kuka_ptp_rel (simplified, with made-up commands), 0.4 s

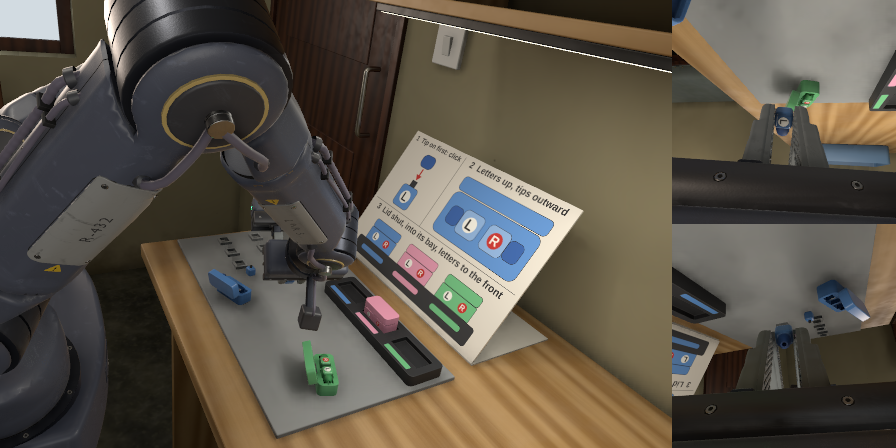R joints 24 30 26 116 24 29 -98, 445 -81 114, 18 68 -71, -96 27 1, 19. L joints 17 57 48 94 -18 46 -75, 451 -54 106, -19 -68 -71, 96 -26 0, 15. Torso joints 440. Base. Camera 131 -673 531, 49 76 -43, 87 -48 13

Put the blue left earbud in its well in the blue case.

R: PTP_REL {A1 -8.81, A2 -6.07, A3 -10.10, A4 -1.11, A5 -5.79, A6 5.46, A7 19.39}
L: PTP_REL {A1 -6.07, A2 -6.54, A3 -8.05, A4 3.71, A5 -2.06, A6 -1.23, A7 11.98}
L: GRIP(9.7)
